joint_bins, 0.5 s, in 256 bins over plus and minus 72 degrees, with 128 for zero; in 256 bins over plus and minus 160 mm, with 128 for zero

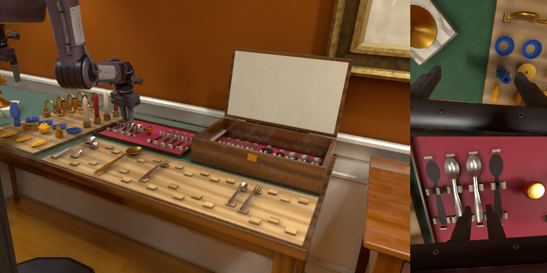R joints 3 1 -20 82 -1 -77 21, 472 -101 58, 13 0 -99, -1 -100 -1, 20. L joints -27 -4 18 131 37 -97 -53, 296 363 205, 14 5 -99, 3 -100 -5, 110. Torso joints 918. Base. Camera -554 -937 495, 84 40 -36, 44 -89 5

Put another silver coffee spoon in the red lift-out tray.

98 146 114 164 138 131 136 71 128 128 128 128 128 128 128 255 128 128 128 128
